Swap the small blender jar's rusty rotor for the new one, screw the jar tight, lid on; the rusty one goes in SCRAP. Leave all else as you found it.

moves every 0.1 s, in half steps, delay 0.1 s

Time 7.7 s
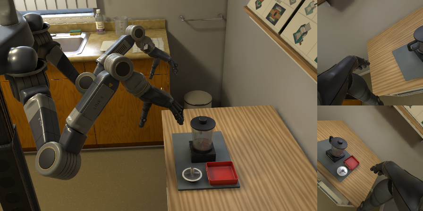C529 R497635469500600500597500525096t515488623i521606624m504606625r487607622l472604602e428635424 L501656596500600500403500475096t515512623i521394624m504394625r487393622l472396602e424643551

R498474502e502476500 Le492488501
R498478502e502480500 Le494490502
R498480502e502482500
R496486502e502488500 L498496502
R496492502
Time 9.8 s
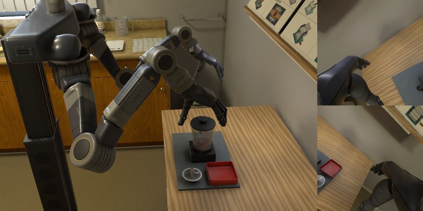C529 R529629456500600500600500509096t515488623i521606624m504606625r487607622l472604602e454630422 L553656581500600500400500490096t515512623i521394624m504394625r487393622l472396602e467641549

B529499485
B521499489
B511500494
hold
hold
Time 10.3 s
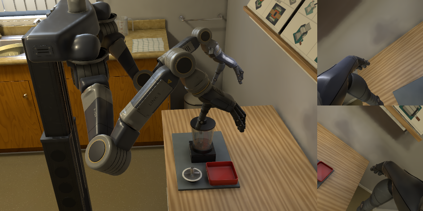C529 R540630450500600500600500504096t515488623i521606624m504606625r487607622l472604602e462630420 L570656574500600500400500496096t515512623i521394624m504394625r487393622l472396602e482641546

L494498503
hold
hold
hold
hold
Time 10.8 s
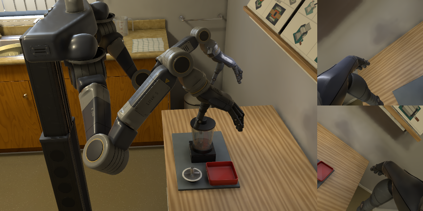C529 R539629450500600500600500504096t515488623i521606624m504606625r487607622l472604602e462629420 L569656574500600500400500496096t515512623i521394624m504394625r487393622l472396602e482641546

hold
hold
hold
E502507
E509529
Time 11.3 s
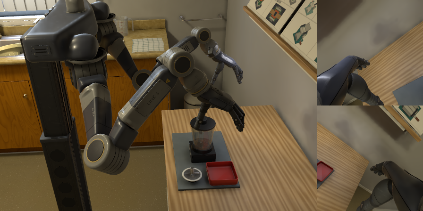C529 R539629450500600500600500504096t515488623i521606624m504606625r487607622l472604602e462629420 L569656574500600500400500496096t515512623i521394624m504394625r487393622l472396602e482641546

E519559
E527584
E530591
E525576
E515547
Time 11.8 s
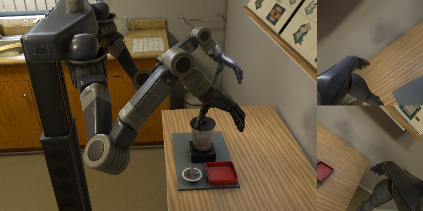C529 R539629450500600500600500504096t515488623i521606624m504606625r487607622l472604602e462629420 L569656574500600500400500496096t515512623i521394624m504394625r487393622l472396602e482641546

hold
hold
hold
hold
hold
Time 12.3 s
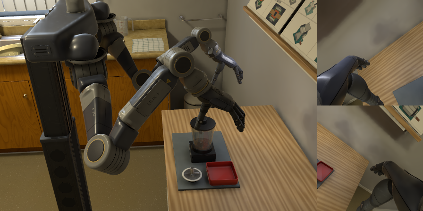C529 R539629450500600500600500504096t515488623i521606624m504606625r487607622l472604602e462629420 L569656574500600500400500496096t515512623i521394624m504394625r487393622l472396602e482641546

hold
Li500499500
Lt500505498i500494497m500497498r500499500
Lt499512494i500487493m500490494r500494497l500497498
Lt499518489i500481488m500486491r500490494l500493495
Lt502520485i500481486m500480485r500481487l498485488
Lt499513490i500486488m500486489r500486489l498484486
Lt500506493i500492492m500490492
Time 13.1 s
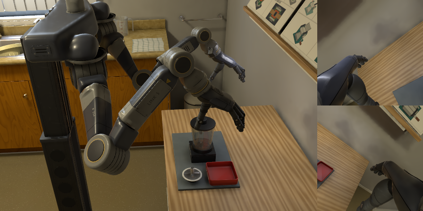C529 R539629450500600500600500504096t515488623i521606624m504606625r487607622l472604602e462629420 L569656574500600500400500496096t516533610i521376613m504376613r487378613l471386595e482641546

Lr500493494
Ll499496495
Ri500501500
Rt500495498i500506497m500503498r500501500
Rt499488494i500512494m500510494r500506497l500503498
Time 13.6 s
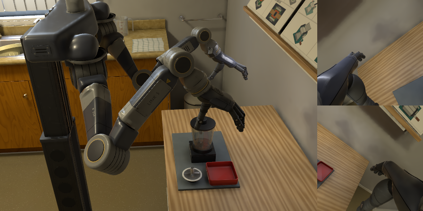C529 R539629450500600500600500504096t515488623i521606624m504606625r487607622l472604602e462629420 L569656574500600500400500496096t515536606i521370607m504370608r487369605l470376585e482641546

Rt499481489i500519488m500518489r500510494l500507495
Rt501480485i500520486m500518487r500519487l498515488
Rt498487489i500514489m500511491r500515489l498516486
Rt501495494i500508492m500508493
Rt500498497r500507494
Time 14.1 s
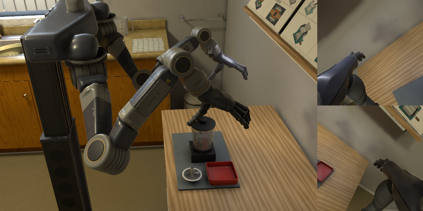C529 R539629450500600500600500504096t515465609i521627611m504626612r487624611l471617592e462629420 L569656574500600500400500496096t515536606i521370607m504370608r487369605l469376585e482641546

Rt501499499l499504495
hold
L500500504
L502500506498502498500e506504510
L506502508496502496500e508512518
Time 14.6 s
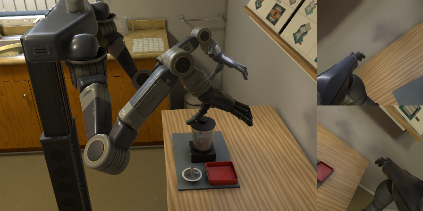C529 R539629450500600500600500504096t515464607i521630607m504630608r487631605l469624585e462629420 L570656574500600500400500496096t515536606i521370607m504370608r487369605l469376585e482641547

L510506512494502496500e510516526
L514510514492504496500e512520534
L514514516492506494500e512524540
L514520518490508494500e508530546
L512524520486508496500e508532554
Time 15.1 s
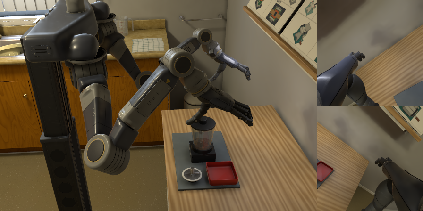C529 R539629450500600500600500504096t515464607i521630607m504630608r487631605l469624585e462630420 L573658576503600495400503499096t515536606i521370607m504370608r487369605l469376585e484646554

L508528520484508496500e504534560
L502536520480510498500e498536564
L496542520478510500500e491538568
L488548518474510502500e485538570
L478552516470510504500e477538570
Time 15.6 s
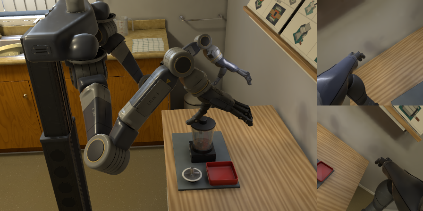C529 R539629450500600500600500504096t515464607i521630607m504630608r487631605l469624585e462630420 L575667580504598479400506507096t515536606i521370607m504370608r487369605l469376585e485656571

L468554516468510504500e470538566
L460556514464508506500e462536562
L454554510460506508500e458532558
L448548508456504508500e452530552
L442542506454500508500e448526544
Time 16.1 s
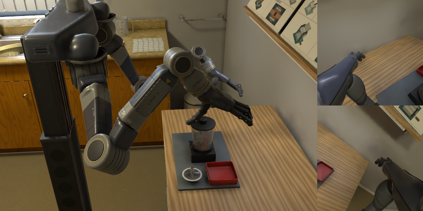C529 R539629450500600500600500504096t515464607i521630607m504630608r487631605l469624585e462630420 L565683583495584446401504514096t515536606i521370607m504370608r487369605l469376585e472668591

L440534504452498510500e446524536
L442526502450496508500e448520530
L446518502450494508500e448518522
L450510504450492506500e450514514
L454504504452492504500e454512506
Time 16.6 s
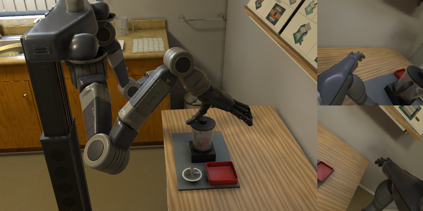C529 R539629450500600500600500504096t515464607i521630607m504630608r487631605l469624585e462630420 L551690582492554417401502510096t515536606i521370607m504370608r487369605l469376585e459672597

L458500506456490504500e458508502
L464498506460490504500e462506498
L470496508464490502500e468506496
L474494508468490500500e472504494
L480494508474492500500e478502494
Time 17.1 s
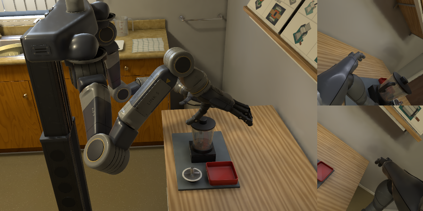C529 R539629450500600500600500504096t515464607i521630607m504630608r487631605l469624585e462629420 L540688583501514401400501499096t515536606i521370607m504370608r487369605l469376585e446675597

L484494506480494500500e484502496
L488496506486496500500
L494498504492498500500
hold
L498500500500500500500
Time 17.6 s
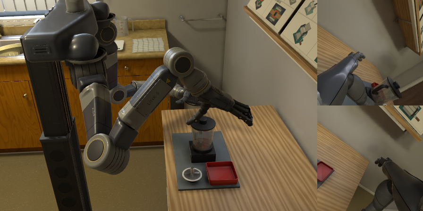C529 R539629450500600500600500504096t515464607i521630607m504630608r487631605l469624585e462630420 L538687584505500400400500495096t515536606i521370607m504370608r487369605l469376585e443676596

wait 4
L496498502
hold
hold
hold
R498498502
R502498504
R508496508500502498500e514504506
R514494512502504496500e522508512
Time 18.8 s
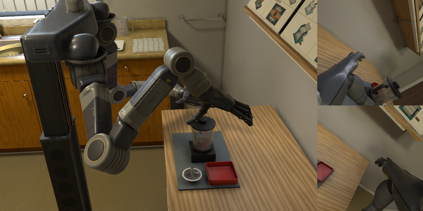C529 R540629451500600500600500504096t515464607i521630607m504630608r487631605l469624585e464630421 L538687584505500400400500495096t515536606i521370607m504370608r487369605l469376585e443676596

R520492516502506494500e530510516
R526490520502506494500e538510520
R532490526504508494500e542512524
R536490530506510494500e546514530
R538490536506510492500e550518538
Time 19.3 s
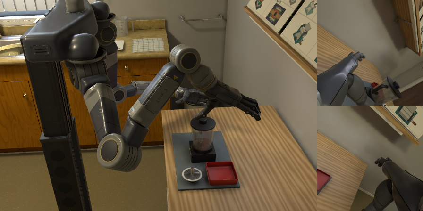C529 R547627455505600503600495498096t515464607i521630607m504630608r487631605l469624585e471632425 L538687584505500400400500495096t515536606i521370607m504370608r487369605l469376585e443676596

R538490540506512492500e554520544
R540494546508514494500e556522552
R542496550510514494500e556522560
R540500556512516496500e552524566
R536504562514518496500e547524574
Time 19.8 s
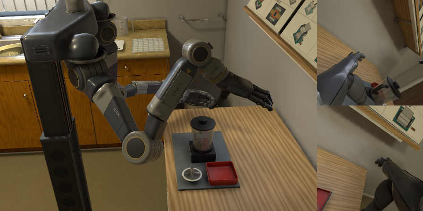C529 R559626467511599510599490486096t515464607i521630607m504630608r487631605l469624585e486638438 L538687584505500400400500495096t515536606i521370607m504370608r487369605l469376585e443676596

R534510566514518498500e543526580
R529516568514520502500e537526586
R523522572512520504500e531524590
R517530576512520506500e521526592
R509536578510522508500e513526594
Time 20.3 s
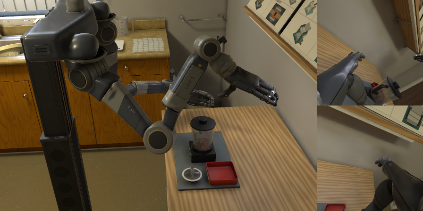C529 R569630487513597522594495465096t515464607i521630607m504630608r487631605l469624585e498646466 L538687584505500400400500495096t515536606i521370607m504370608r487369605l469376585e443676596

R501540578508522508500e505524594
R493546578506522510500e495524592
R485550576504522512500e487522590
R479552574502522512500e479522586
R471554570498520512500e473520580
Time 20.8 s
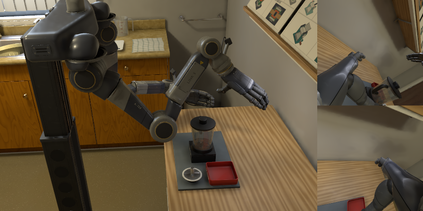C529 R569642507509596526585506448096t515464607i521630607m504630608r487631605l469624585e497652486 L538687585505500400400500495096t515536606i521370607m504370608r487369605l469376585e443676596

R466554564494518512500e467520574
R460554560492518512500e464518566
R458552554492518510500e460516558
R456548546490516508500e458516552
R454544540488514506500e460514546
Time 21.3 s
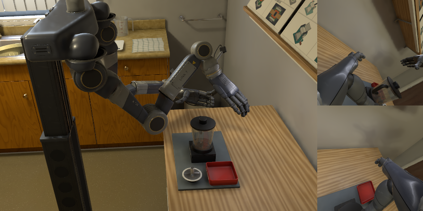C529 R560657525503598520573512433096t515464607i521630607m504630608r487631605l469624585e488657506 L538687585505500400400500495096t515536606i521370607m504370608r487369605l469376585e443675596

R454538534488512506500e462512538
R456534528488510504500e464510532
R460530522488508502500e466510526
R464526518488508502500e470508520
R468520514488506500500e474504516
